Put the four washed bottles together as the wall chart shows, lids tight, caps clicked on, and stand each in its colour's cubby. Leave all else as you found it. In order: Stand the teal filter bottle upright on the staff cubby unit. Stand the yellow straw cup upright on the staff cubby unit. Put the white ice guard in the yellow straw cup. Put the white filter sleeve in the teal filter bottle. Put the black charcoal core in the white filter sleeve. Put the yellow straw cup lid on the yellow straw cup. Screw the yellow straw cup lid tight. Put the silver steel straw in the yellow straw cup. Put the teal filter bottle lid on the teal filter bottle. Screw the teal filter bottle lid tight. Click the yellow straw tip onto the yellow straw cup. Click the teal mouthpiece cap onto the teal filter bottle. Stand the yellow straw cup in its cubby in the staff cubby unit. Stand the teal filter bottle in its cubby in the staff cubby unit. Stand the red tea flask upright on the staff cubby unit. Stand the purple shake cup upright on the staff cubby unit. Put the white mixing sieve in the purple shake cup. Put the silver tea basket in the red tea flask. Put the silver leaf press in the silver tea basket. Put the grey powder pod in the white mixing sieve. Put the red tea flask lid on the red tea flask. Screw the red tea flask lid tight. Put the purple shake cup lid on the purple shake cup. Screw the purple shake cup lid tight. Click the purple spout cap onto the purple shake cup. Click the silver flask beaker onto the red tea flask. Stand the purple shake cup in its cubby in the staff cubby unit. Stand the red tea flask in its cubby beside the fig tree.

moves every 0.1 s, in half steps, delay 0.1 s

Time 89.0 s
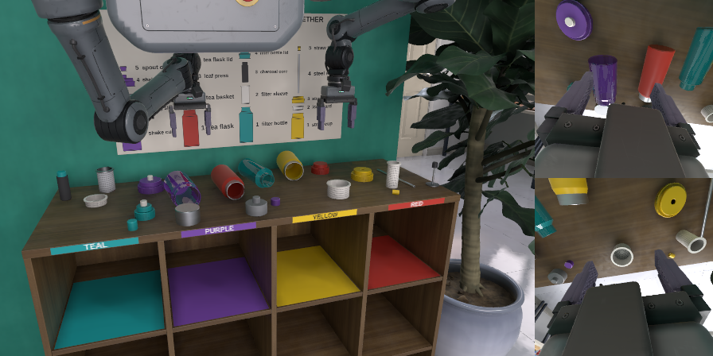C519 R554566562500600500596500528094e601470513 L440569555500600500596500528094e417543472

hold
R500496500 L500496500
R500484500e500484500 L500484500e500484500
R500470500e500468500 L500470500e500468500
R499458502e500460500 L501458502e500458500
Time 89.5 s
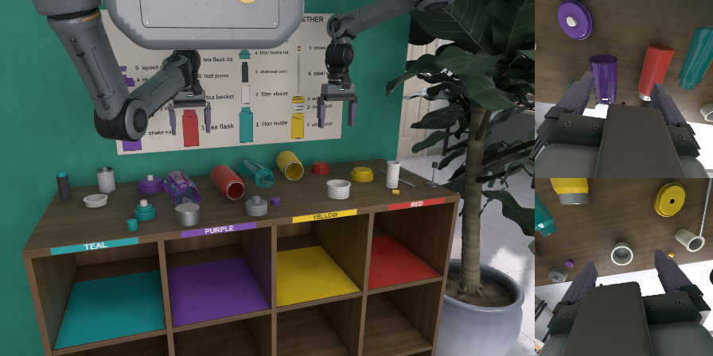C519 R554562562500600500596500528094e601467513 L440566555500600500596500528094e417539472

R500448500e501456498 L500450500e499456502
R504498501 L506498502
hold
hold
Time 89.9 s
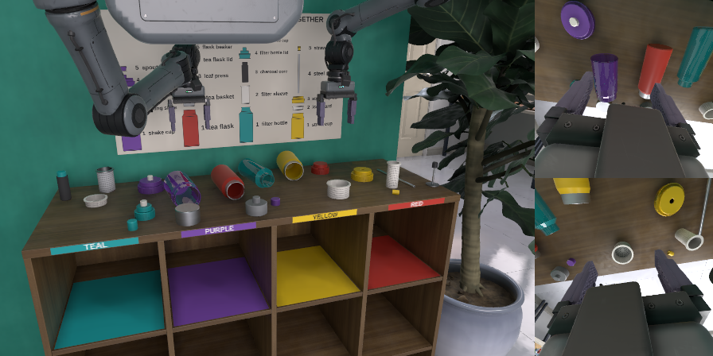C519 R554563562500600500596500528094e601467513 L440565554500600500596500528094e417539472

hold
hold
R469518516515498504500
R431538531531498509500
R408544532540498511500
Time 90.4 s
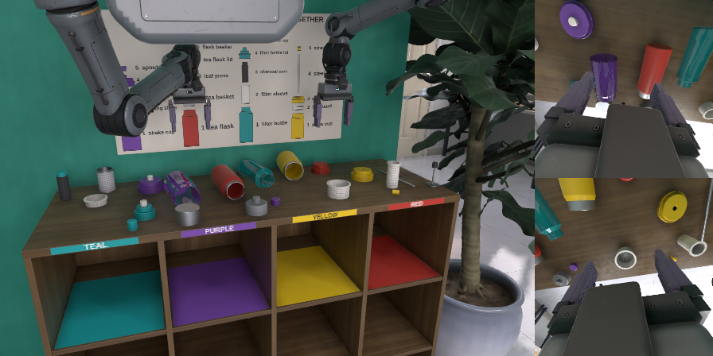C519 R547567566497599511596500529094e600468514 L440565555500600500596500528094e417539472

R398538532546498513500
R404526525546498515500 L500500500
R415514516544500514500
R426506506540502513500
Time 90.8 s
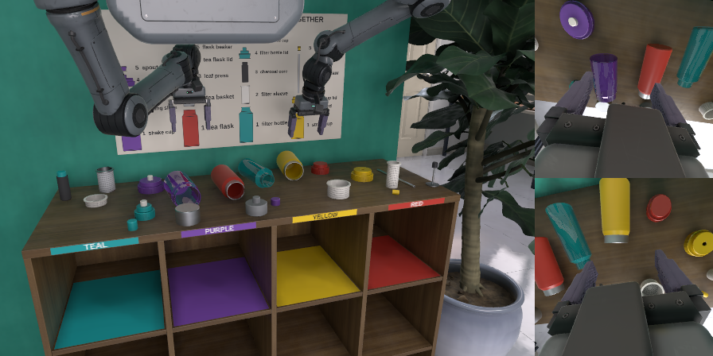C519 R526573571487590543595499530094e598474517 L440565555500600500596500528094e417539472

R434500498534502512500
R443498488528502510500e492520508
R449494482523502508500
R456492477519504505500
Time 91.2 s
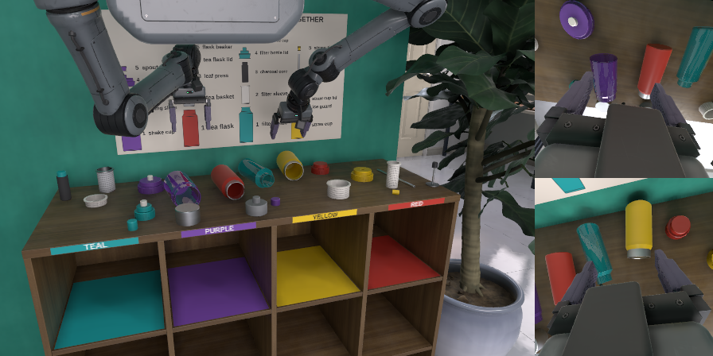C519 R513572569482577561596500528094e596479519 L440565555500600500596500528094e417539472

R464494473515504504500
R472494475512502503500
R478494481508502502500
R487496488
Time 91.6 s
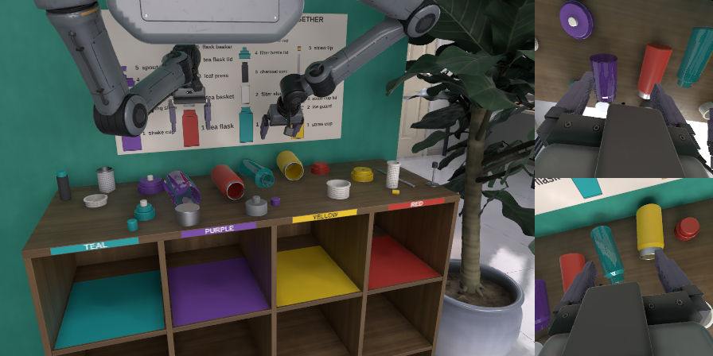C519 R506571563482571568597500526094e593484521 L440565555500600500596500528094e417539472

hold
hold
hold
hold
Re503510490
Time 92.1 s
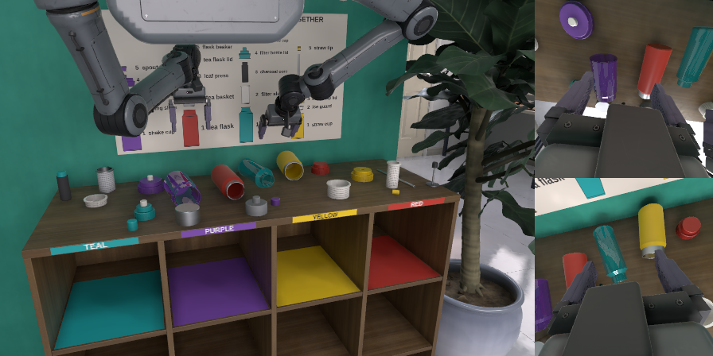C519 R506571563482571568597500526094e592485521 L440565555500600500596500528094e417539472

Re508520479
Re511522474
Re509522474
Re508522473
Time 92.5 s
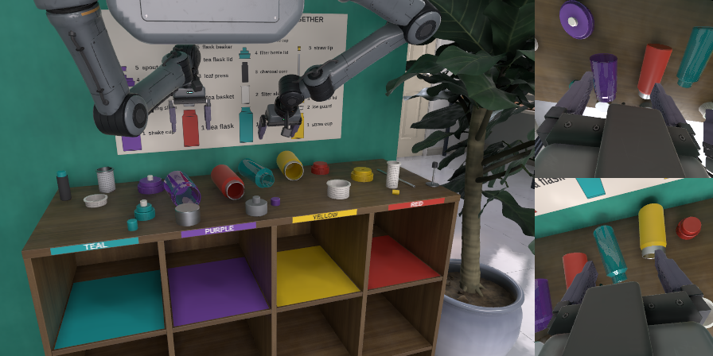C519 R506571563482571568597500526094e594489516 L440565555500600500596500528094e417539472

Re507522475
Re507522475
Re505522474
Re503522474
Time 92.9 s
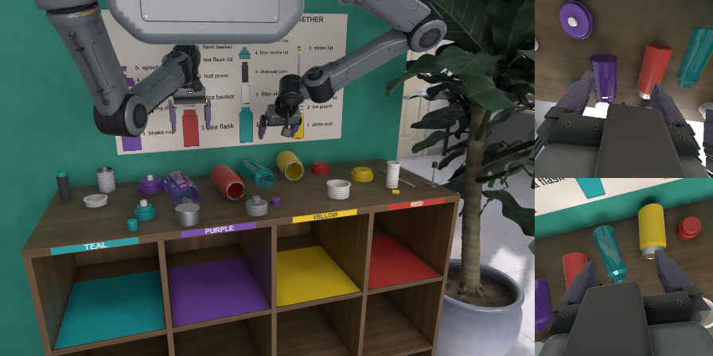C519 R506571563482571568597500526094e596494510 L440565555500600500596500528094e417539472

Re504524472
Re504524472
Re502524469
Re501526467
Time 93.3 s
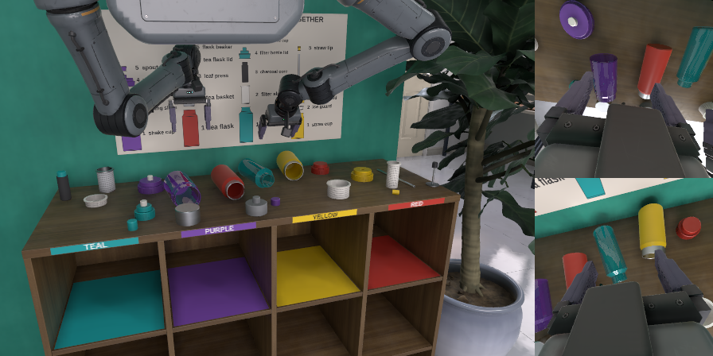C519 R506571563482571568597500526094e597499503 L440565555500600500596500528094e417539472

Re499528466
Re498530464
Re494532461
Re493534457
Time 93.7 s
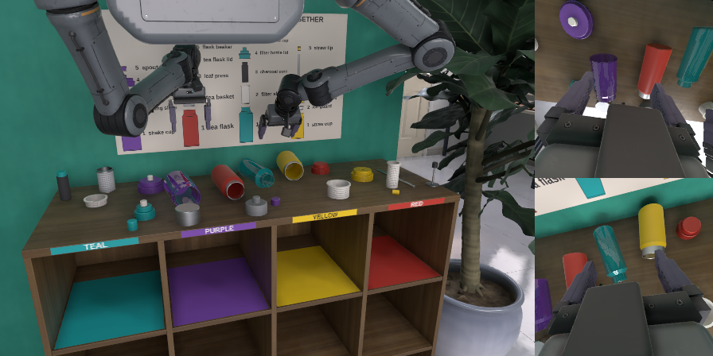C519 R506571563482571568597500526094e597506495 L440565555500600500596500528094e417539472

Re490536454
Re487538451
Re483540448
Re477544442
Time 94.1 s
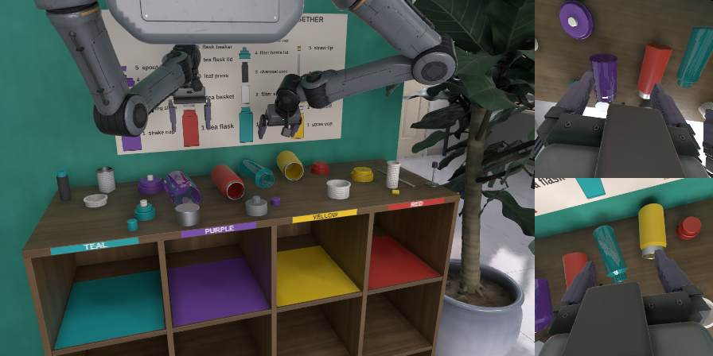C519 R506571563482571568597500526094e594514484 L440565555500600500596500528094e417539472

Re472544438
Re464546436
R499500502e458546434
Re450546434
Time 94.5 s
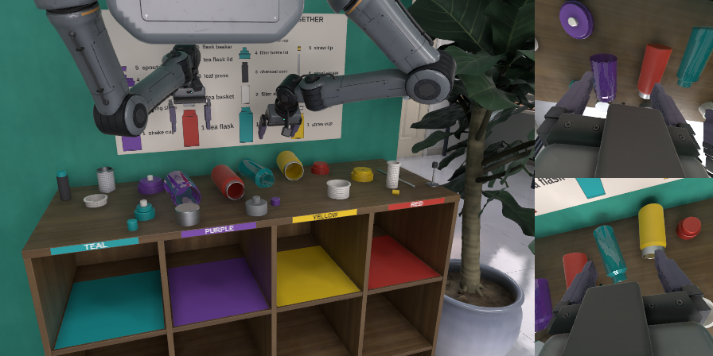C519 R506571563482571568597500526094e587524470 L440565555500600500596500528094e417539472

Re444544433
Re437540435
Re430538437
Re425536440
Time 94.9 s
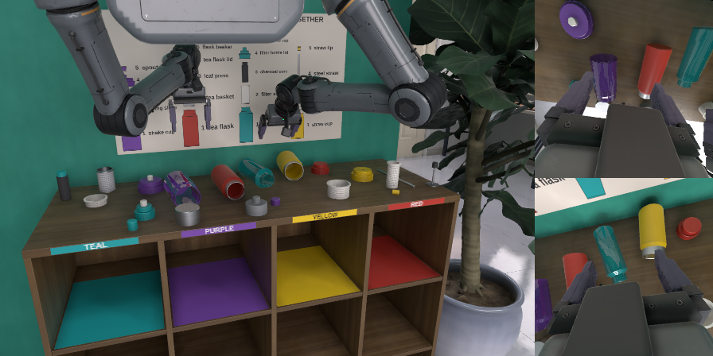C519 R506571563482571568597500526094e573533455 L440565555500600500596500528094e417539472

Re438524456
hold
hold
hold
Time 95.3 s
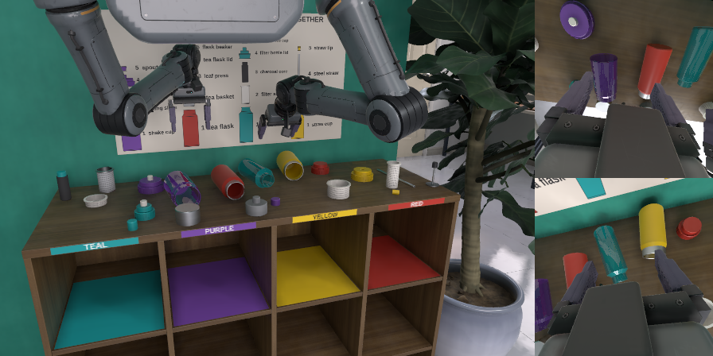C519 R506571563482571568597500526094e565536450 L440565555500600500596500528094e417539472

hold
hold
R500494500 L500496500
R500482500e499486498 L500484500e500486500
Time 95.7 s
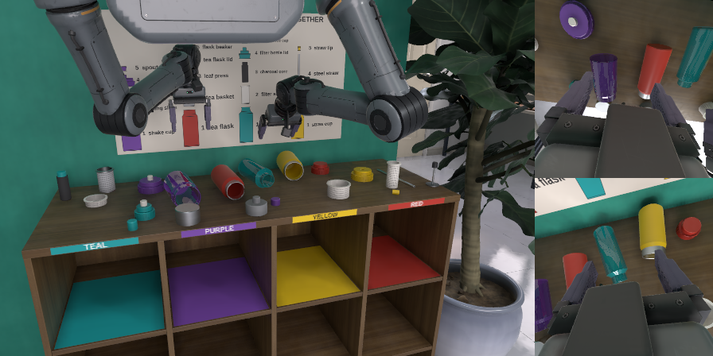C519 R506571563482571568597500526094e565536450 L440565555500600500596500528094e417539472

R500468500e497468497 L500466500e500468500
R500456500e499458498 L499454502e500458500
R500448500e502458501 L500448500e501458502
R500452500e502460501 L500454500e499458502
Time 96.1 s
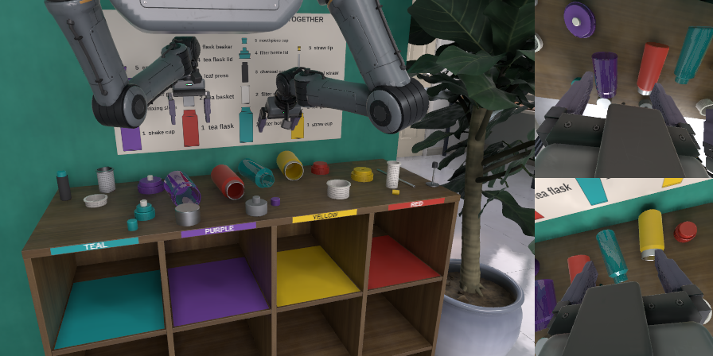C519 R506563563482571568597500526094e565528449 L440557555500600500596500528094e417531472

R499458502e500460500 L500460500e500460500
R500462500e500460500 L500462500e500460500
R500462500e501460498 L500462500e500460500
R500460500e501460498 L500460500e500460500
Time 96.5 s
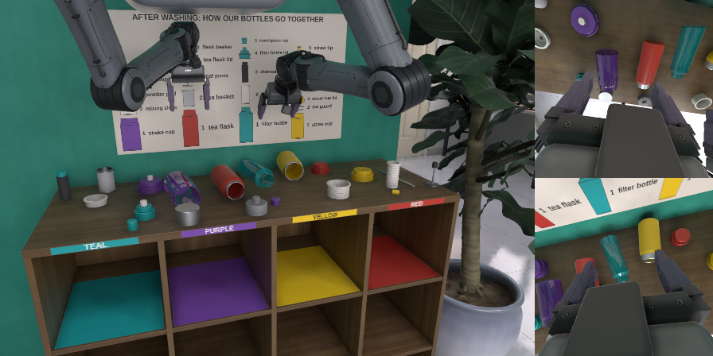C519 R506553563482571568597500526094e565519450 L440547555500600500596500528094e417522472

R500466500e501460498 L500464500e499460498
R500478500e501464498 L500478500e499466496
hold
hold
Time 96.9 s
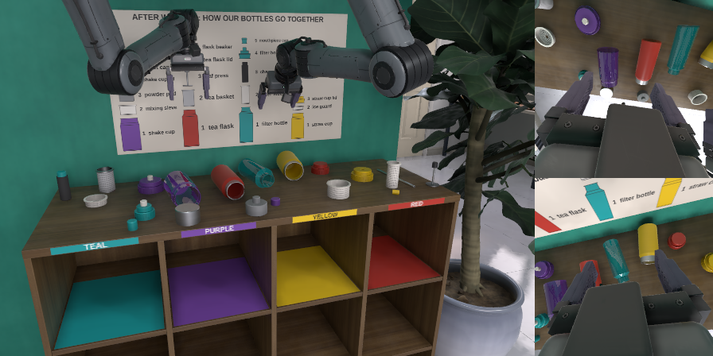C519 R506547563482571568597500526094e565512449 L440541555500600500596500528094e417515472

hold
hold
hold
hold
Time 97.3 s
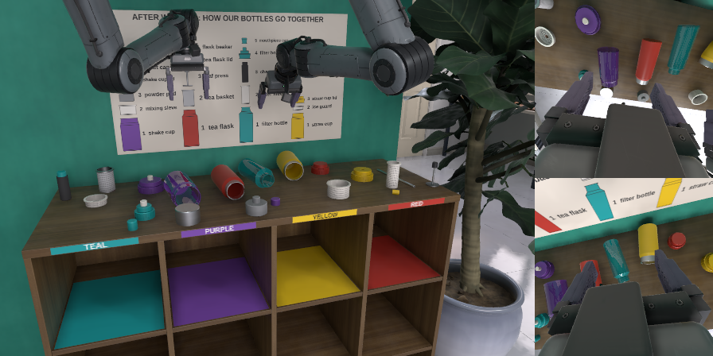C519 R506547563482571568597500526094e565512449 L440541555500600500596500528094e417515472

Le491500504
Le481498507
Le481496509
hold
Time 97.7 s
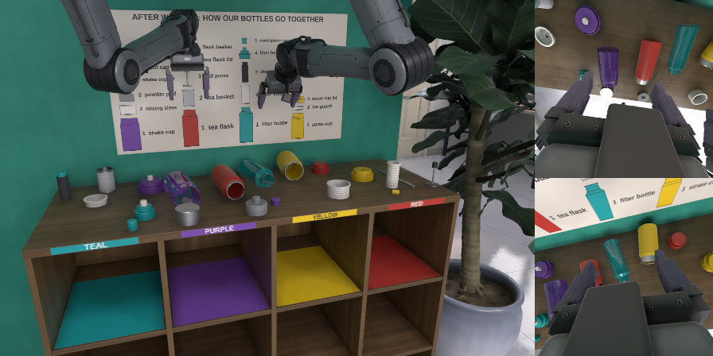C519 R506547563482571568597500526094e565512449 L440541555500600500596500528094e414515473

hold
hold
B498499500
B492496500
B482493500
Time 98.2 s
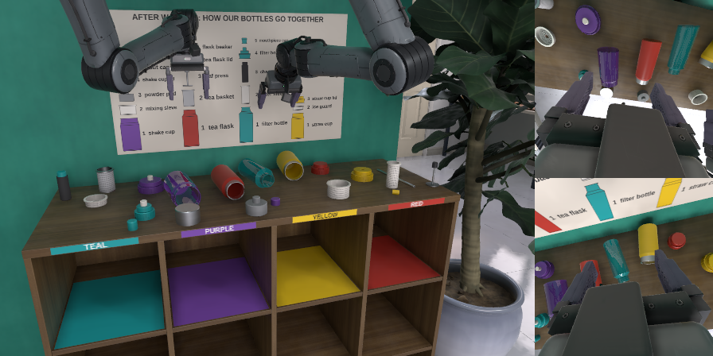C519 R507547563482571568597500526094e566512448 L440541554500600500596500528094e415515472

B472489500
B463485500
B455482500
B449480500
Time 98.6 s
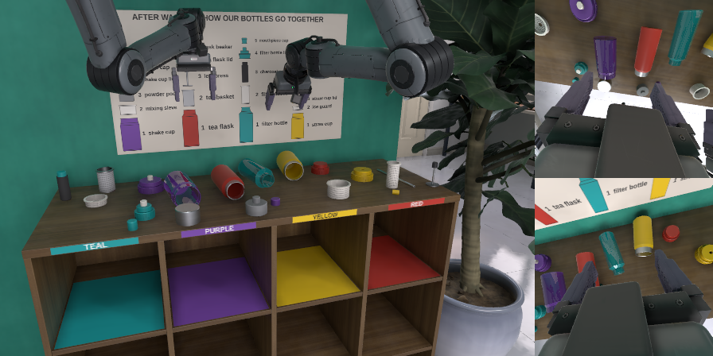C519 R516547552482571568597500526094e576512435 L449541543500600500596500528094e425515459

B444478500
B441477500
B440476500
B439476500
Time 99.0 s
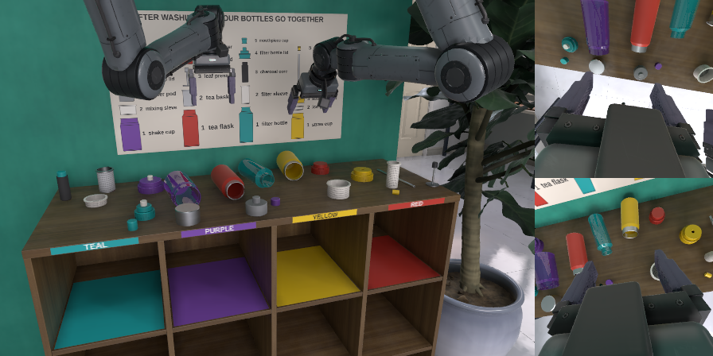C519 R533547530482571568597500526094e593512413 L466541521500600500596500528094e443515437

B441477500
R500500500 B444478501
B449480501
B455482500
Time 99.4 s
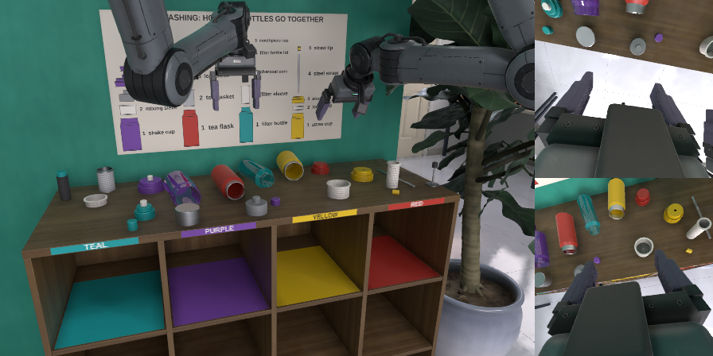C519 R550547508482571568597500526094e610512392 L483541499500600500596500528094e459515415

B463486500
B471489500
B480492500
B490496500
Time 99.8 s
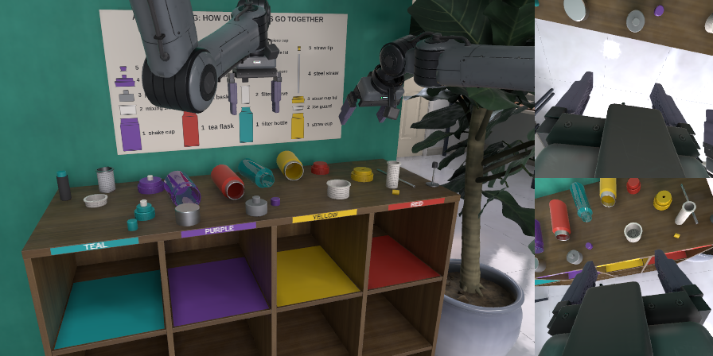C519 R560547494482571568597500526094e619512380 L494541485500600500596500528094e468515404

hold
hold
hold
hold
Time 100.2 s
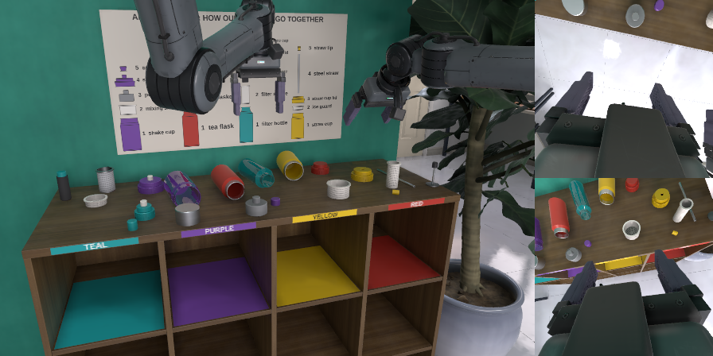C519 R560547494482571568597500526094e619512380 L494541485500600500596500528094e468515404

hold
hold
B503499500
B511496500
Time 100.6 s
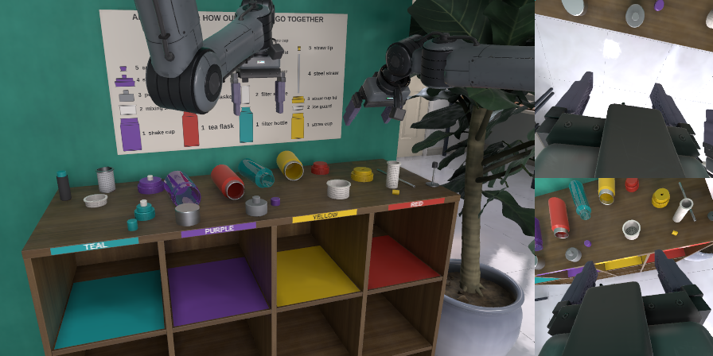C519 R561547494482571568597500526094e619512380 L494541485500600500596500528094e468515404

B521491500
B532487500
B541484500
B548481500
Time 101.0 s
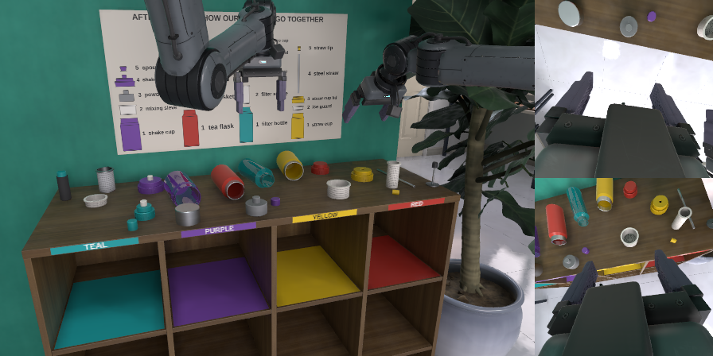C519 R562547508482571568597500526094e620512394 L495541499500600500596500528094e470515418

B553478500
B558477500
B560476500
B559476500
